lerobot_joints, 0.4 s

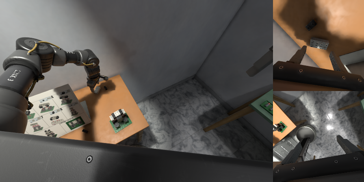R joints 159 47 -128 126 -81 44 147, 371 -350 521, 0 0 -100, 18 -98 0, 110. L joints 82 28 -124 70 -61 -5 -143, 574 377 60, 3 24 -97, -99 15 1, 73. Torso joints 835. Camera 121 7 738, 55 6 -83, 10 -99 0
{"right_j1.pos": 158.9, "right_j2.pos": 47.4, "right_j3.pos": -127.6, "right_j4.pos": 126.2, "right_j5.pos": -80.9, "right_j6.pos": 44.3, "right_j7.pos": 147.0, "right_grip.pos": 100, "left_j1.pos": 82.2, "left_j2.pos": 28.0, "left_j3.pos": -123.7, "left_j4.pos": 69.9, "left_j5.pos": -61.1, "left_j6.pos": -5.4, "left_j7.pos": -142.7, "left_grip.pos": 66, "t1.pos": 835.1}

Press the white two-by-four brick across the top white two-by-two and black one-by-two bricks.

{"right_j1.pos": 158.8, "right_j2.pos": 47.4, "right_j3.pos": -127.7, "right_j4.pos": 126.1, "right_j5.pos": -80.9, "right_j6.pos": 44.3, "right_j7.pos": 146.9, "right_grip.pos": 100, "left_j1.pos": 81.1, "left_j2.pos": 27.5, "left_j3.pos": -123.8, "left_j4.pos": 68.8, "left_j5.pos": -60.2, "left_j6.pos": -5.8, "left_j7.pos": -142.3, "left_grip.pos": 66, "t1.pos": 835.1}
